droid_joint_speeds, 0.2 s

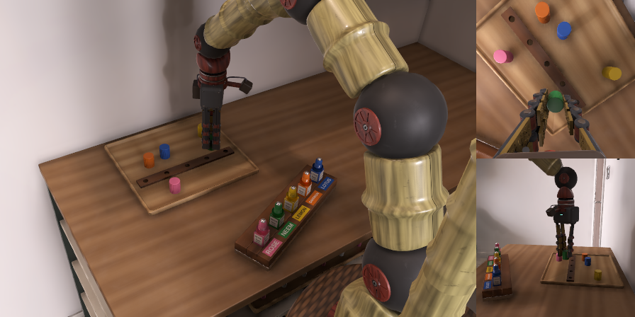R joints 23 24 30 76 0 48 -60, 629 -247 97, 1 0 -100, 60 -80 1, 25. Torso joints 185. Base. Camera -36 504 878, 47 -61 -65, -77 -63 4

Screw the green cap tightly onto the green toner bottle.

[0.05, -0.72, 0.22, 0.74, 0.02, -0.24, -1.62, 0.85, 0.000, 0.000, 0.000, 0.00]
